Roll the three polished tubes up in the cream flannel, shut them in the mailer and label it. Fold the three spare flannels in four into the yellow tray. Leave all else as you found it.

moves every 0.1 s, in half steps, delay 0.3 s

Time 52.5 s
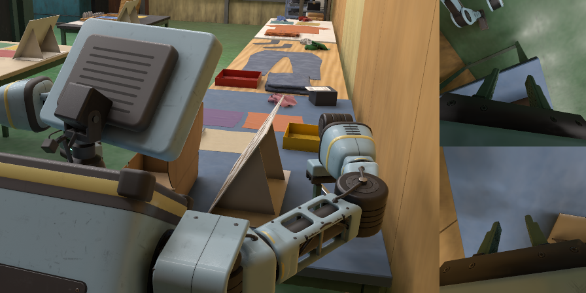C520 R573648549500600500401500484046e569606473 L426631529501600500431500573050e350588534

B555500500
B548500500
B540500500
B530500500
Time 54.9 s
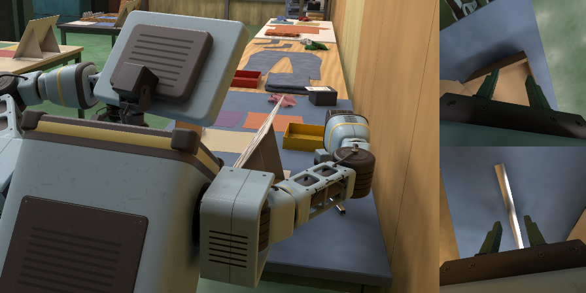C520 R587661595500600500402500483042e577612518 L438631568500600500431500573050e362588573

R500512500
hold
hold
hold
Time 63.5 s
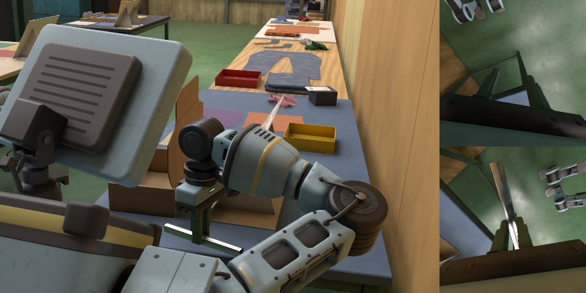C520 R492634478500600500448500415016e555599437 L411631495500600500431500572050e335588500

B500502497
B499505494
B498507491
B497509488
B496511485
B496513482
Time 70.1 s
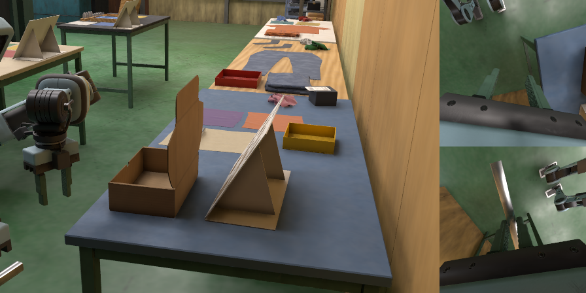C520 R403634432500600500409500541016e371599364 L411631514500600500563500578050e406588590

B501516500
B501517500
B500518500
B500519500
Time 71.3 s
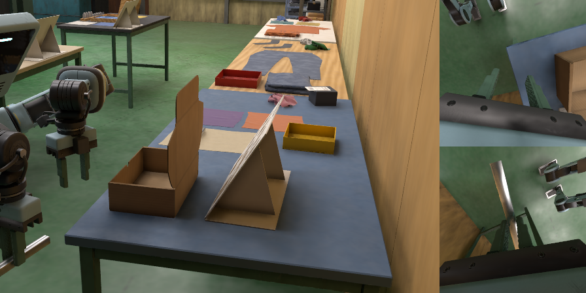C520 R409634457500600500409500541016e376599389 L416631539500600500563500578050e411588615

B501529500
B501530500
B501531500
B501531500
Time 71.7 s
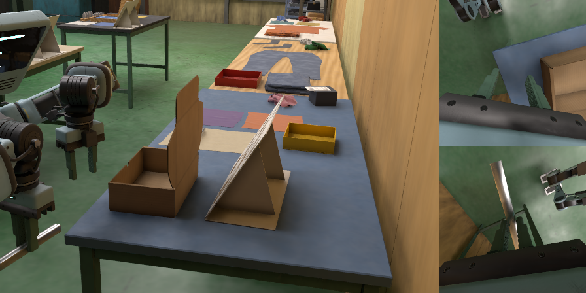C520 R411634469500600500409500541016e378599402 L418631552500600500563500578050e413588628

B501532500
B501533500
B501534500
B501535500
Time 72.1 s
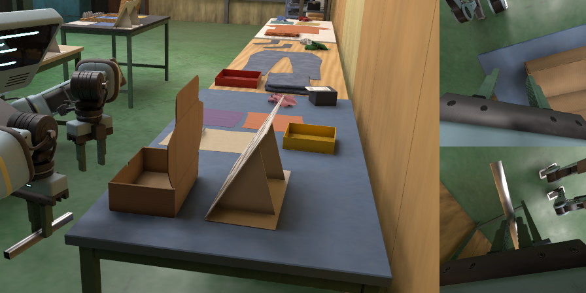C520 R414634483500600500409500541016e381599415 L421631565500600500563500578050e416588641

B501536500
B501536500
B502536500
B502537500
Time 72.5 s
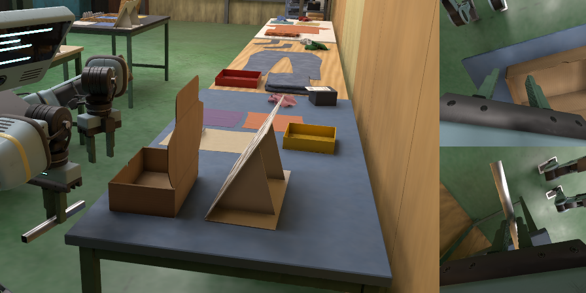C520 R417634498500600500409500541016e384599430 L424631580500600500563500578050e419588657

B501538500
B501538500
B501538500
B501539500
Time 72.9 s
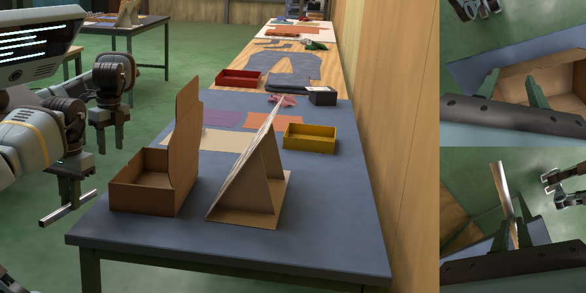C520 R420634514500600500409500541016e387599447 L428631597500600500563500578050e423588673

B501540500
B501540500
B501540500
B502540500
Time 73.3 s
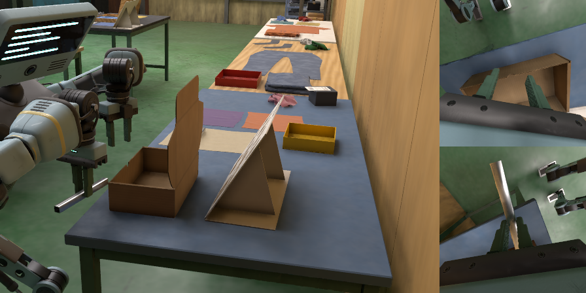C520 R423634531500600500409500541016e391599464 L431631614500600500563500578050e426588690

B502540500
B501540500
B501540500
B501541500
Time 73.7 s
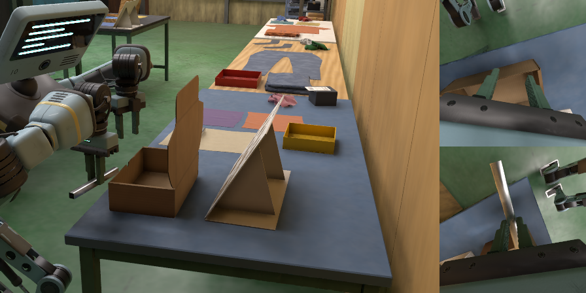C520 R427634549500600500409500541016e394599481 L434631631500600500563500578050e430588707

B501541500
B501541500
B502540500
B502540500
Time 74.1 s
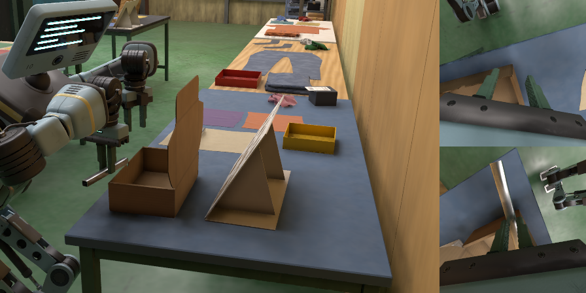C520 R430634567500600500409500541016e398599499 L438631649500600500563500578050e433588725

B501540500
B501540500
B501540500
B501539500
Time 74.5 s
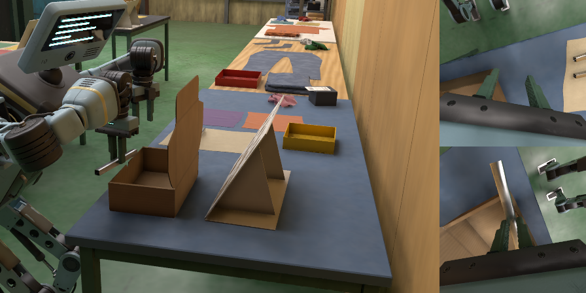C520 R434634584500600500409500541016e401599517 L442631667500600500563500578050e437588743

B501539500
B501539500
B501538500
B502538500
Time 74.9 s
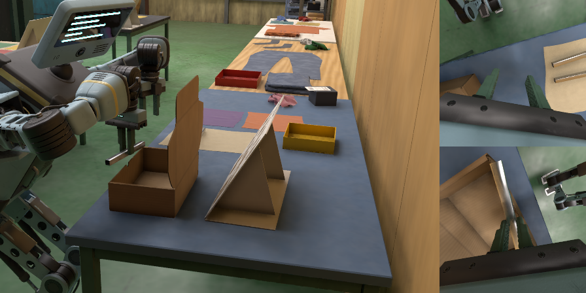C520 R437634601500600500409500541016e405599534 L445631684500600500563500578050e440588760

B502537500
B501537500
B501536500
B501535500
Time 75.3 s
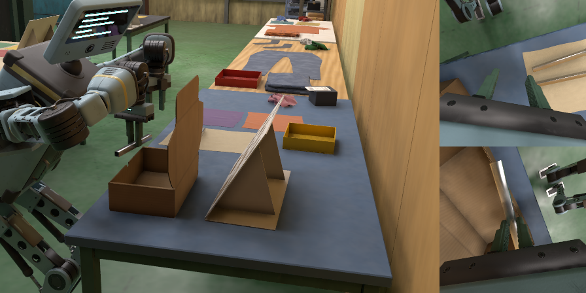C520 R441634618500600500409500541016e408599550 L448631700500600500563500578050e443588776

B501535500
B501534500
B501533500
B501533500
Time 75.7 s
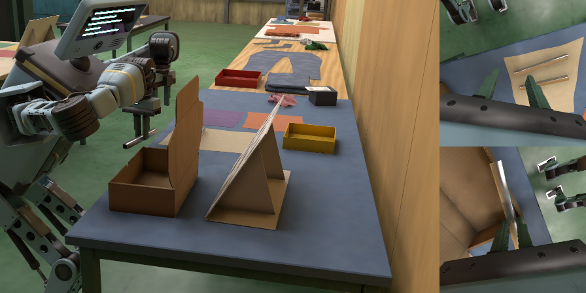C520 R444634633500600500409500541016e411599566 L451631716500600500563500578050e446588792

B501532500
B501531500
B501530500
B501529500
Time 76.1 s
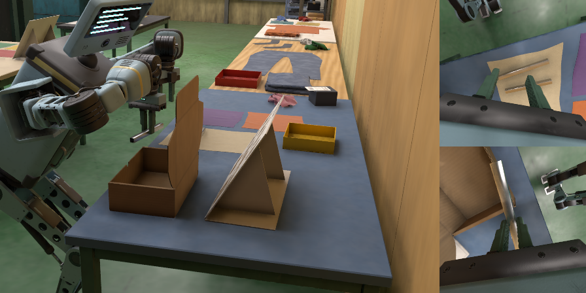C520 R447634648500600500409500541016e414599580 L454631730500600500563500578050e449588806

B501528500
B501527500
B501526500
B501525500
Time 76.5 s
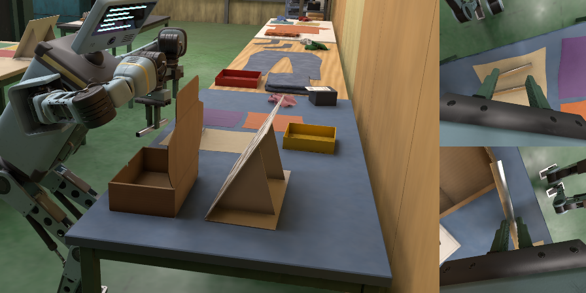C520 R449634661500600500409500541016e417599593 L457631743500600500563500578050e452588819

B501524500
B500523500
B500522500
B501521500
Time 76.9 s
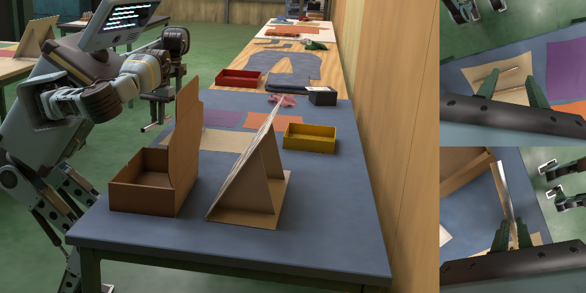C520 R452634672500600500409500541016e419599604 L459631754500600500563500578050e454588830

B501520500
B501518500
B500517500
B500516500
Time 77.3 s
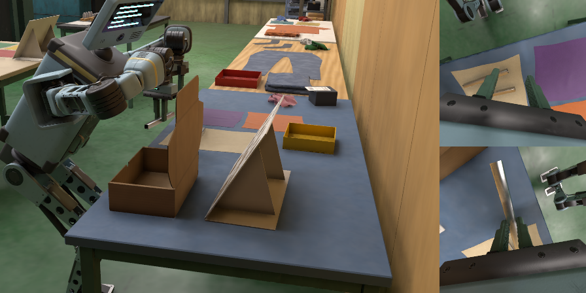C520 R454634681500600500409500541016e421599613 L461631764500600500563500578050e456588839

B500515500
B501513500
B501512500
B500511500
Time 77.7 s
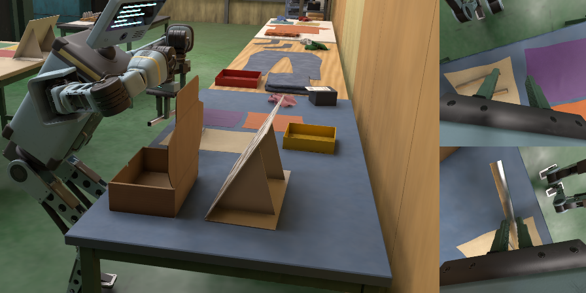C520 R455634688500600500409500541016e422599621 L462631771500600500563500578050e457588847

B500510500
B500508500
B500507500
B501506500
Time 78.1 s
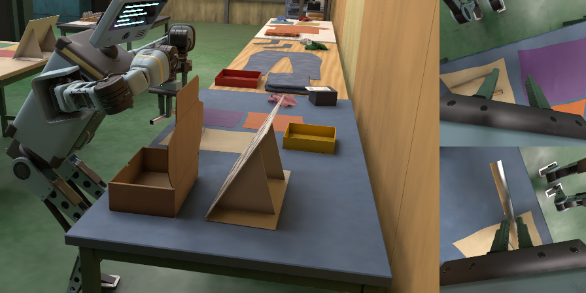C520 R456634693500600500409500541016e423599625 L463631775500600500563500578050e458588851

B501504500
B500503500
hold
hold
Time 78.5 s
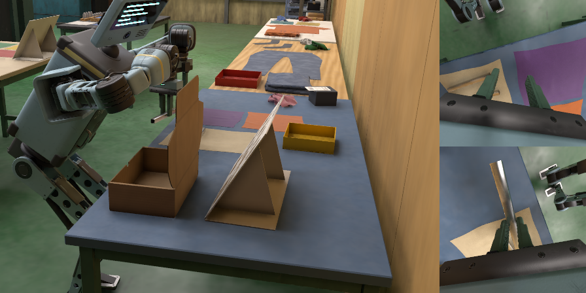C520 R456634696500600500409500541016e424599628 L464631778500600499563500578050e459588854

hold
hold
hold
hold
E505504
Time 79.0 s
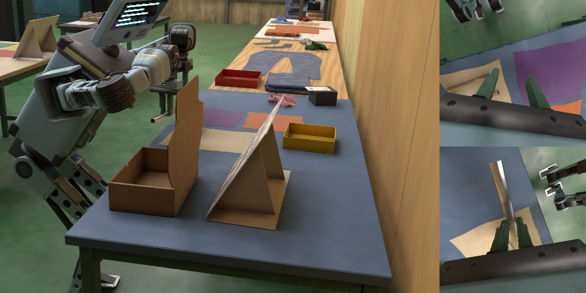C520 R456634696500600500409500541016e424599628 L464631778500600500563500578050e459588854

E524517
E549533
E566544
E561540
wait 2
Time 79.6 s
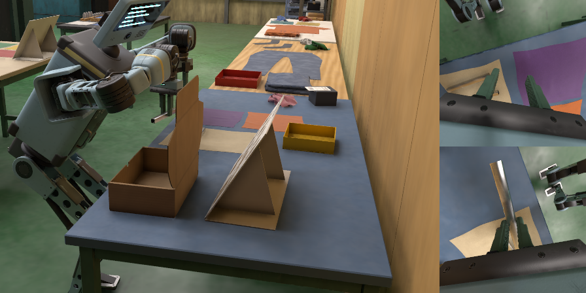C520 R456634696500600500409500541016e424599628 L464631778500600500563500578050e459588854

hold
hold
hold
hold
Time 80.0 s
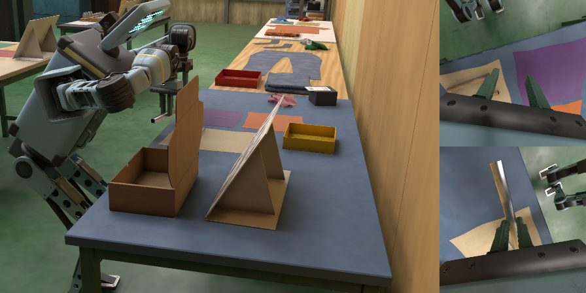C520 R456634696500600500409500541016e424599628 L464631778500600500563500578050e459588854

hold
R517508528500496500500 L502502510500494500500
R534516555500492500500 L503504518500490500500
R539520564500490500500 L506506521500488500500
R536522559500490500500 L506506521500488500500
R531522554500490500500 L503504520500488500500
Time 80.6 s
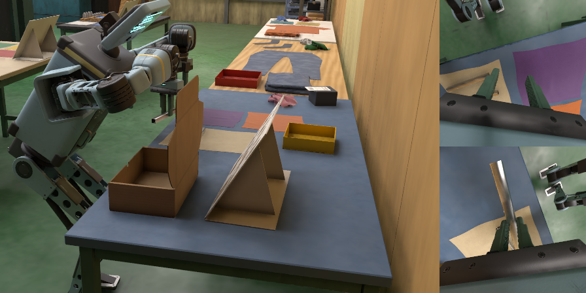C520 R459635700500600500408500539016e429599633 L464632779500600500561500579050e458588856

R529520552500490498500e534502545 L503504518500488500500
R528522548500490498500e529504542 L505504517500488500500
R525522542500490500500e527508540 L503504518500488500500
R523524539502490500500e522510533 L503504518500488500500
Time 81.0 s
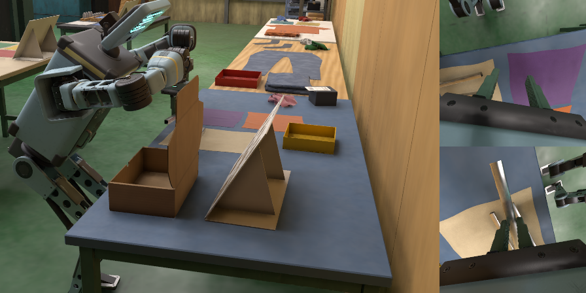C520 R466640713500600500405500532016e438600644 L465633784500600499553500585050e456590860

R520524535502492500500 L503504516500488500500
R516526532500494500500 L503504516502488500500
R515524530500494500500 L505504515500486500500
R515526528500494500500 L505504515500484500500
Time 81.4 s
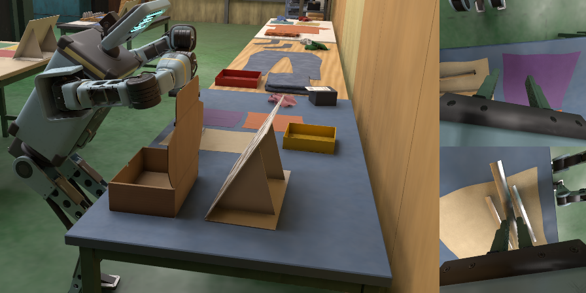C520 R472645722500600500403500525016e443602652 L466634788500600499545500589050e454591864

R512528524500496498500 L502504514500484500500
R510530521500496498500 L502504514500486500500
R507526517500496500500 L502502512500486500500
R504516510 L501502508
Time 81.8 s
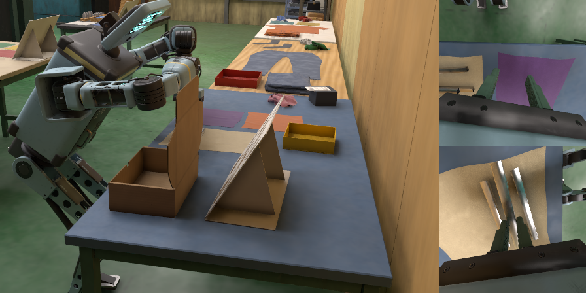C520 R475651729500600500402500521016e447606658 L467635792500600500535500594050e452592866

hold
hold
R500498500
R500500500
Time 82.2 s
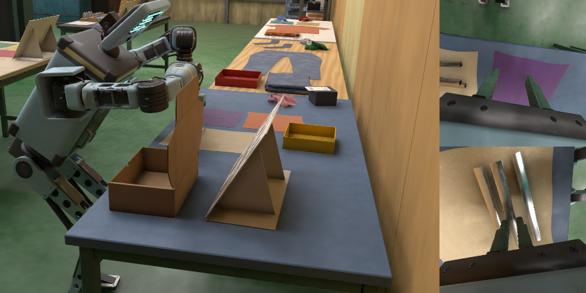C520 R477656732500600500402500519016e448608660 L467635794500600500527500596050e451593868

R500506500
R500514498
R500518498
R500520498
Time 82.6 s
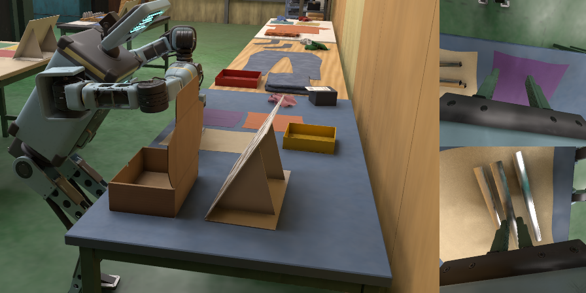C520 R477657732500600500402500519016e448608660 L467635794500600500527500596050e451593868

R500520498
R500518498
R500518498e500504498
R500516498e500502500
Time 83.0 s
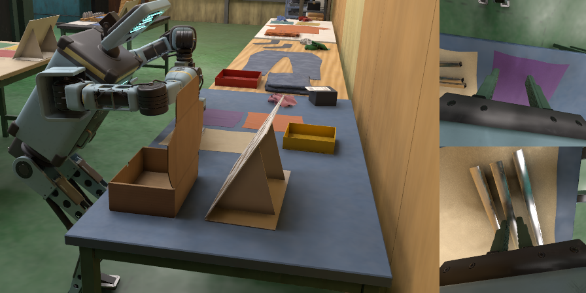C520 R477661731500600500402500519016e448611659 L467635794500600500527500596050e451593868

R500510500e500502500
hold
hold
hold
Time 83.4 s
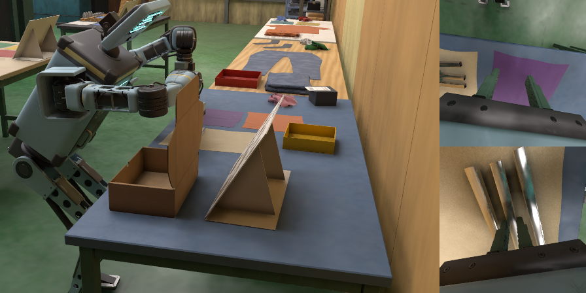C520 R477664731500600500402500519016e448612659 L467635794500600500527500596050e451593868

R500498500500500500510
hold
R500500500
hold
hold
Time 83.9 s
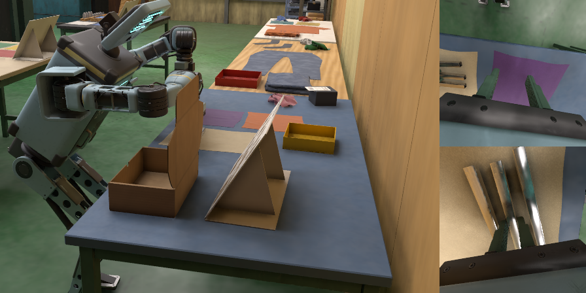C520 R477664731500600500402500519026e448612659 L467635794500600500528500596050e451593868

hold
R500484498
R500468498500500500503
R500468498
R500478498500500500526
R500488498
